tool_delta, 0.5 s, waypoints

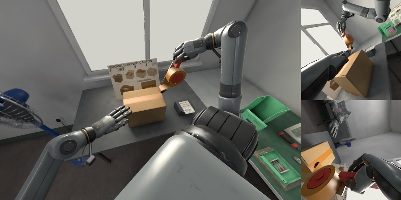R 154 256 515, -33 78 53, -94 -21 -27, 16, tips 16 31 123, 25 63 124, 6 63 125, -13 55 120. L -158 474 240, 26 90 35, -55 44 -71, 28, tips 58 -103 74, 33 -143 96, 6 -153 101, -22 -144 97. Base. Head -45 48. Camera 674, 0 74 67, 100 0 0

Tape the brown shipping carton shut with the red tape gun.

R522397524478500516485t504534485i499480492m500485494r500499500 L505492513500501503501i500500500m500500500r500500500
